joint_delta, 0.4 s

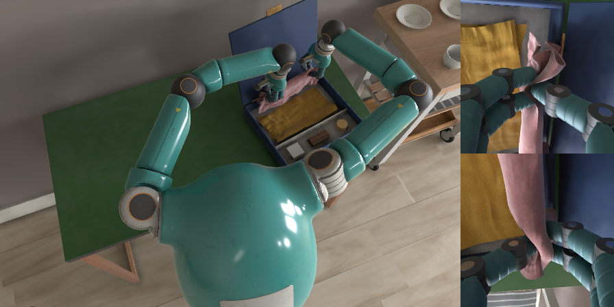R joints 89 91 -61 100 96 -79 14, 532 -373 135, 18 7 -98, 93 31 19, 0, tips 0 -5 143, 12 9 144, -12 11 144. L joints 131 3 -84 57 -82 86 100, 468 -204 140, 18 6 -98, 93 32 19, 0, tips 0 3 142, 12 -9 145, -12 -8 144. Torso joints 414. Base. Camera -230 57 1151, 44 -7 -90, -20 -98 -2

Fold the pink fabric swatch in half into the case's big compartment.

R396603486622486644513500t500523486i500484492m500482492 L486463469584467463617500t500478486i500519491m500518491 B500500500
